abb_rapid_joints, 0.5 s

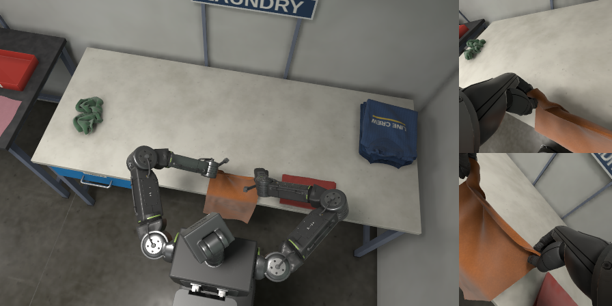R joints 101 41 -122 122 39 -57 91, 495 -108 947, 4 1 -100, 98 20 4, 0, tips 14 35 103, 15 48 105, 3 47 104, -10 43 102, -23 45 92. L joints 108 28 -127 113 66 -65 146, 504 96 947, 3 -35 -94, -65 -72 25, 0, tips 11 -49 98, 18 -46 105, 3 -44 104, -11 -41 102, -24 -42 92. Torso joints 755. Base. Camera -155 -62 2467, 45 6 -89, 18 -98 2
T_ROB_R: MoveAbsJ [101.3,40.9,-122.3,121.5,39.5,-56.6,90.6], vmax, fine, tool0;
T_ROB_R: g_MoveTo 0.3;
T_ROB_R: Set_thumb [13.8,35.1,103.0];
T_ROB_R: Set_index [15.3,48.5,104.7];
T_ROB_R: Set_middle [3.3,47.5,103.8];
T_ROB_R: Set_ring [-10.5,43.4,102.3];
T_ROB_R: Set_little [-23.5,44.8,91.9];
T_ROB_L: MoveAbsJ [108.1,27.9,-127.2,112.7,66.4,-65.0,146.4], vmax, fine, tool0;
T_ROB_L: g_MoveTo 0.0;
T_ROB_L: Set_thumb [10.7,-48.8,98.1];
T_ROB_L: Set_index [17.8,-45.6,105.0];
T_ROB_L: Set_middle [2.7,-44.4,104.0];
T_ROB_L: Set_ring [-10.9,-40.7,102.4];
T_ROB_L: Set_little [-23.6,-42.3,91.9];
Set_torso [755.4];
Set_base [0.0,0.0,0.0];

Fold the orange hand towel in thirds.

T_ROB_R: MoveAbsJ [93.8,34.5,-122.3,101.0,33.6,-44.9,89.0], vmax, fine, tool0;
T_ROB_R: g_MoveTo 0.0;
T_ROB_R: Set_thumb [16.1,58.2,90.9];
T_ROB_R: Set_index [16.4,33.8,98.5];
T_ROB_R: Set_middle [3.9,42.1,101.4];
T_ROB_R: Set_ring [-10.5,43.8,102.3];
T_ROB_R: Set_little [-23.4,45.3,92.0];
T_ROB_L: MoveAbsJ [98.1,21.6,-125.3,89.1,66.9,-59.2,133.7], vmax, fine, tool0;
T_ROB_L: Set_thumb [15.7,-59.6,91.0];
T_ROB_L: Set_index [16.5,-30.6,98.1];
T_ROB_L: Set_middle [3.9,-38.5,101.0];
T_ROB_L: Set_ring [-10.9,-40.6,102.4];
